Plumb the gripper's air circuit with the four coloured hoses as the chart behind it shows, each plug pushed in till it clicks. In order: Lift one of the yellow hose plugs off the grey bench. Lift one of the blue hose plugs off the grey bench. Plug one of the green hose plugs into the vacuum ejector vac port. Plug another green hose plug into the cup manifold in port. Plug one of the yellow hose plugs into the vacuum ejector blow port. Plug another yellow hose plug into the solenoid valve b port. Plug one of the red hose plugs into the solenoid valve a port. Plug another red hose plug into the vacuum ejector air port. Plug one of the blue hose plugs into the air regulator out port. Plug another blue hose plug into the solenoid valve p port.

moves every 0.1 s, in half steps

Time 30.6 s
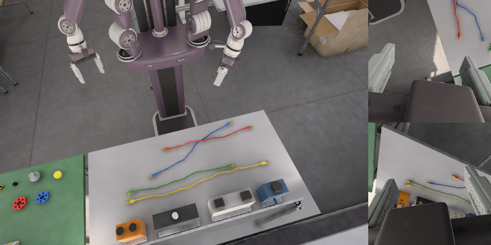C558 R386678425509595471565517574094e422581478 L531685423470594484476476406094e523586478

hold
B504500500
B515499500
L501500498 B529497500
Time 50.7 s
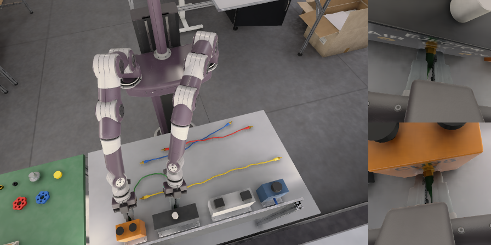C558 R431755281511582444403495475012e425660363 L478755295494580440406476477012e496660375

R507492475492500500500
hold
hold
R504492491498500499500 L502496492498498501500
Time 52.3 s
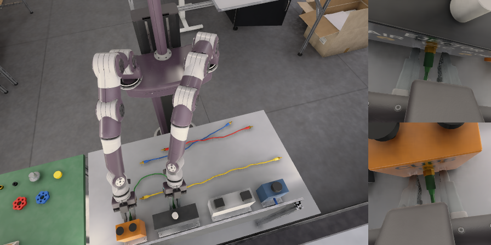C558 R431755281510582444403495475028e425659366 L478755295494580440406476476028e495659376

hold
hold
hold
hold
R500490508 L515482521
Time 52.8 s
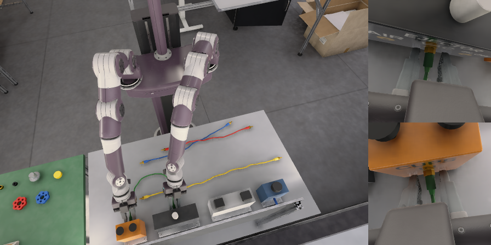C558 R431755281510582444403495475028e425659365 L478755295494580440406476476028e495658376

R500480516500502500500 L534466538502496501500
R501470527500516500500 L568460557502482499500
R506466533498532499500 L602464568505464495500
R512466534498542501500 L619472568507456496500
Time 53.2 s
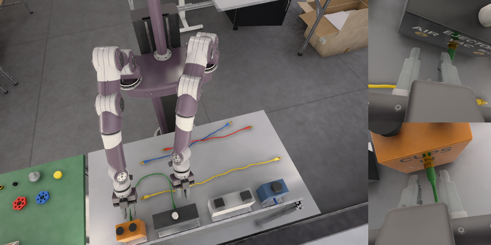C558 R431749286504582442401496487028e427652368 L491748304503581441410477464028e500647382

R516470535499544502507 L625482566508454494507
R518476536500544500500e543454493 L628488562508452494500e518476503
R521480537498544499506 L629492560508450494506
R525482540498546499500 L629492560508452494500
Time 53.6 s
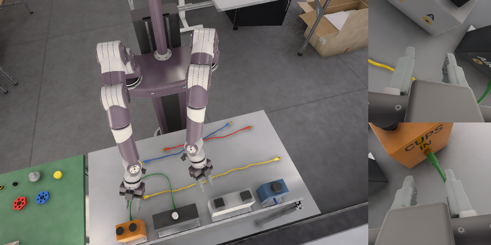C558 R435744292486581443402496519042e436641367 L518745317525583450427482434042e508639384

R527482538500546500507 L629494560508452494507
R528486536500546500500 L631496561508452494500
R530490535499544502506 L627500560508452494506
R532494535499544502500 L627502560508452494500
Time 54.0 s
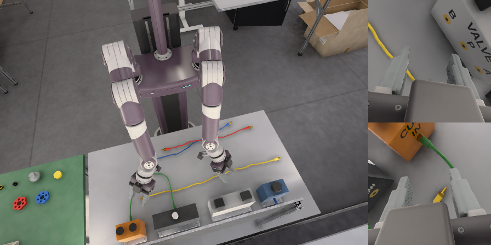C558 R441741300468581450414497550055e447637366 L545744329542584466453488413055e519636383

R532494535498544499500 L627502560508452494500
R532496535498544499500 L625504559508452494500
R534500536498544499500 L625506559508452492500
R534508536498544499500 L625510559506452491500
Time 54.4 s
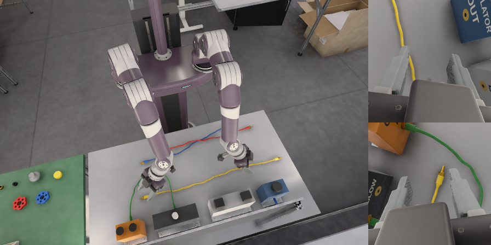C558 R449741307454580462435499576055e456639367 L572745340554583487485495401055e533637382

R533512533500544500503 L621516558506452493503
R526518527500540500500 L608520553506456493500
R518524519498534499500 L591524546506462493500
R509522513498526499500 L563526535505472495500
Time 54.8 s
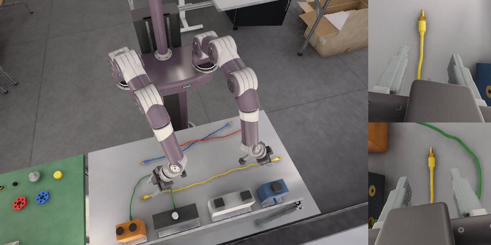C558 R455745312445580476460500592058e463647366 L596750351558581509517499401058e546646382

R502516509500518500500 L534526521503482497500
L513516512501490498500
L503502505
hold
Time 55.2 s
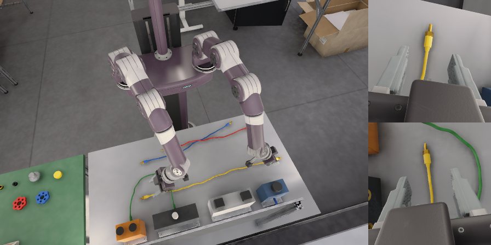C558 R455747313443580481468500595058e464650365 L601754353558580516526500403058e550652382

hold
hold
hold
R496500501 L498498501
R494500498 L496498499
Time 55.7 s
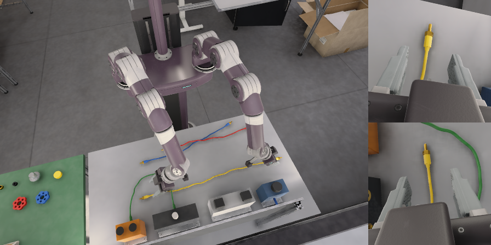C558 R455748313443580481468500595058e464650365 L601754353558580516526500403058e550652382

hold
R496498501
hold
hold
